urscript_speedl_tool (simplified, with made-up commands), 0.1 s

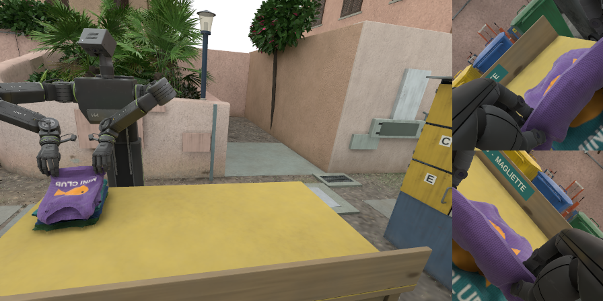R -636 410 780, 11 97 -20, 48 -23 -85, 1, tips 16 32 104, 18 47 106, 6 45 106, -11 39 103, -23 40 92. L -495 409 831, 3 97 -23, -16 23 96, 2, tips 18 -32 104, 21 -48 106, 4 -46 106, -11 -40 102, -23 -41 92. Base. Camera 1329, 2 32 95, 100 -7 0

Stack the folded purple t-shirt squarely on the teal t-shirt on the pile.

right: speedl(in_tool([0.000, 0.000, 0.000, 0.00, 0.00, 0.00]), a=5)
right: rq_move(255)
right: set_thumb([0.000, 0.000, 0.000])
right: set_index([0.000, 0.000, 0.000])
right: set_middle([0.000, 0.000, 0.000])
right: set_ring([0.000, 0.000, 0.000])
right: set_little([0.000, 0.000, 0.000])
left: speedl(in_tool([0.000, 0.000, 0.000, 0.00, 0.00, 0.00]), a=5)
left: rq_move(255)
left: set_thumb([0.000, 0.000, 0.000])
left: set_index([0.000, 0.000, 0.000])
left: set_middle([0.000, 0.000, 0.000])
left: set_ring([0.000, 0.000, 0.000])
left: set_little([0.000, 0.000, 0.000])
set_base([0.000, 0.000, 0.00])
